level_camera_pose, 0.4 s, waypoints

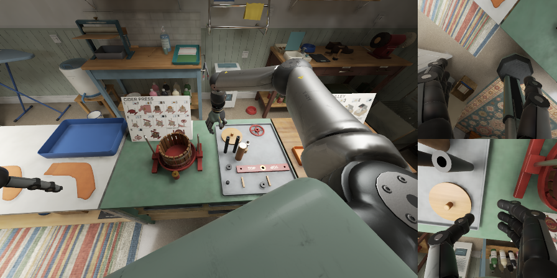R 52 630 566, 0 100 1, -96 1 -28, 40, tips 0 -32 145, 23 26 147, 0 26 147, -23 26 147. L -474 376 81, -15 98 -13, 77 20 60, 126, tips 0 76 145, 23 -74 147, 0 -74 147, -23 -74 147. Base. Head -24 52. Camera 1594, 1 79 61, 100 -1 0
R513658392500600501404501472040t500500500i500500500m500500500r500500500 L381594270485598487577520560126t500500500i500500500m500500500r500500500 B500500500 E500500

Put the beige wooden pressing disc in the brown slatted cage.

R535671403500600501404500471030t500509499i500496499m500496499r500496499
